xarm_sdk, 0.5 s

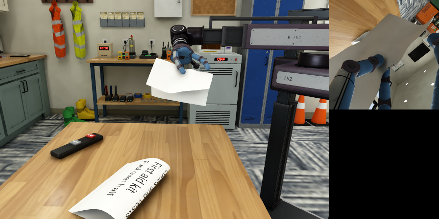R 513 -284 1119, 56 67 -48, 14 50 86, 50, tips 0 -9 147, 70 40 147, -8 6 148. Camera 1148 289 1260, -65 -69 -31, -73 68 1
arm.set_servo_cartesian([512.5, -283.9, 1118.9, 119.4, 10.5, 146.0])
arm.set_gripper_position(300)
arm.move_thumb(0.0, -9.3, 147.2)
arm.move_index(69.5, 40.2, 146.7)
arm.move_middle(-7.7, 5.6, 147.6)

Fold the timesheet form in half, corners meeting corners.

arm.set_servo_cartesian([568.1, -222.3, 1152.9, 110.5, 8.0, 151.9])
arm.set_gripper_position(286)
arm.move_thumb(0.0, -7.3, 146.3)
arm.move_index(69.9, 40.3, 146.7)
arm.move_middle(-6.4, 4.2, 146.9)
